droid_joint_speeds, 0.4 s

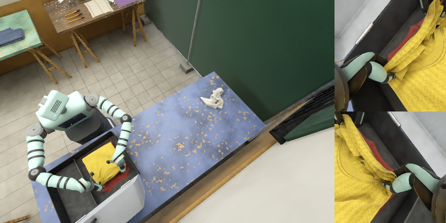R joints 102 41 -90 66 -101 67 -166, 644 -76 61, -33 4 -94, 91 30 -30, 0, tips 21 36 102, 18 50 105, 4 45 104. L joints 89 46 -69 75 102 -84 68, 633 116 59, -32 -7 -95, -94 14 31, 3, tips 9 -35 103, 18 -48 105, 2 -51 105. Torso joints 167. Base. Camera 929 334 1397, -33 25 -91, 59 81 1

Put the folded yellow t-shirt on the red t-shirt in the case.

[0.03, 0.02, -0.05, 0.10, -0.12, -0.06, 0.14, 1.00, 0.000, -0.005, 0.007, 0.000, 0.004, 0.004, 0.000, 0.003, 0.003, 0.00, 0.02, -0.01, 0.08, -0.11, 0.04, 0.02, 1.00, -0.002, 0.004, 0.005, 0.000, -0.003, 0.002, 0.000, 0.000, 0.000, 0.000, 0.000, 0.000, 0.000]
